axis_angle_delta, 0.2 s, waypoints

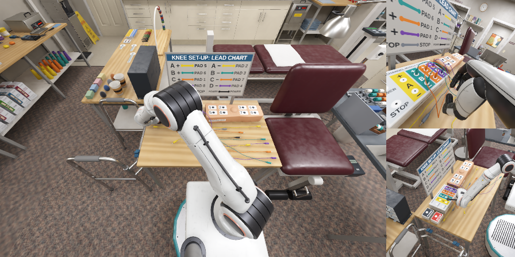R 600 246 120, 28 -16 -95, 27 -93 24, 10, tips 24 44 155, 25 88 157, 9 62 105, -14 57 94, -30 55 85. Base. Head 0 54. Camera 14 159 864, 58 0 -81, 0 -100 0

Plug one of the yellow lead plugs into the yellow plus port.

position: 0.7 0.2 0.1; rotation: -0.68 0.29 0.67 8.9; gripper: 0.9; thumb: 0.0 -0.1 0.0; index: 0.0 -0.3 0.0; middle: 0.0 0.0 0.1; ring: -0.1 0.0 0.0; little: 0.1 0.0 -0.1
